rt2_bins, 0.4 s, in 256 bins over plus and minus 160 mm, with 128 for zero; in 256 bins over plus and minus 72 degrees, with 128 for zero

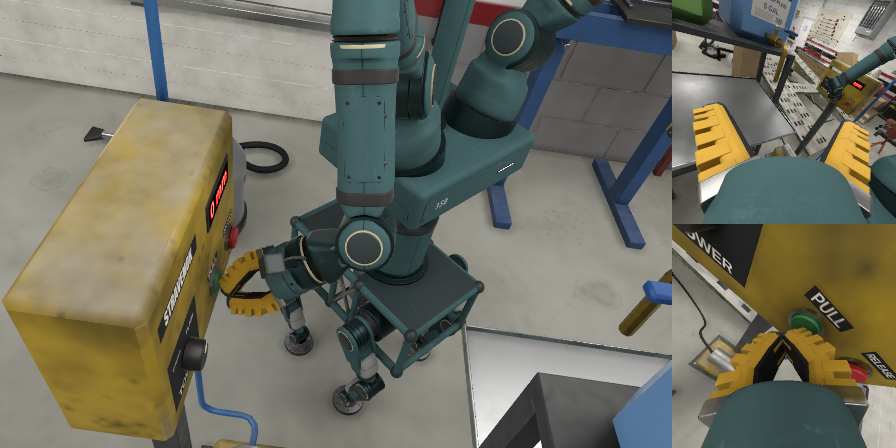R 206 -602 982, -46 -67 -59, -82 7 57, 0. L 496 31 1150, 18 -98 -7, -96 -19 19, 87. Camera 573 -825 1550, -49 52 -70, 64 76 12

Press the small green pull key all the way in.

0 159 161 134 129 128 128 138 128 128 128 128 128 128 1
